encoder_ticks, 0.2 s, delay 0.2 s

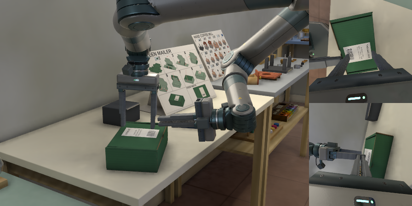R joints 50 11 -114 105 -38 -102 15, 562 44 896, 99 9 -12, -12 -3 -99, 6. L joints 85 18 -109 85 84 -68 -8, 642 60 883, 3 0 -100, 98 21 3, 88. Torso joints 804. Base. Camera 130 1098 1278, 38 -88 -27, -92 -39 -2
2614,2169,755,3241,1620,888,2217,6,3011,2248,803,3014,3007,1276,1952,88,804,0,0,2048

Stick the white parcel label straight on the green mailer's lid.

2614,2173,762,3258,1615,882,2202,8,3016,2250,806,3017,3011,1271,1952,88,804,0,0,2048
